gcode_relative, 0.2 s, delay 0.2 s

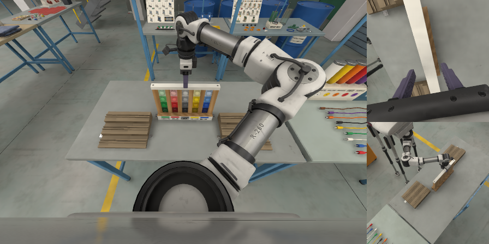R 751 -11 275, 0 0 -100, 100 -1 0, 56. Base. Head 0 54. Camera 243 0 644, 58 0 -81, 0 -100 0

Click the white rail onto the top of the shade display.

G91 G1 X-23.1 Y0.9 Z26.1
